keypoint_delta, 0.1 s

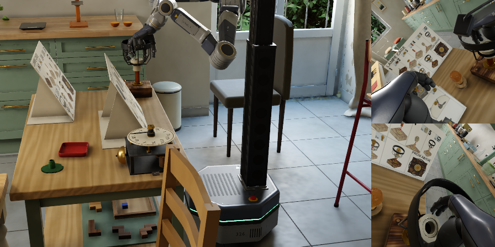R -231 594 2377, 0 100 0, -96 0 28, 64, tips 15 8 124, 23 87 125, 5 87 125, -10 42 59, -22 41 53. L -178 515 2141, 0 100 0, 98 0 -22, 74, tips 15 -2 125, 24 -91 126, 6 -91 126, -10 -40 66, -21 -39 59. Base. Camera 1576, 0 36 93, 100 -1 0

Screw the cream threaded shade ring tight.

R500501499507499537493499464t500499500i500501500m501500500r500497504l501499505 L500500500t500500500i500500500m500500500r500500500l500500500 B500500500
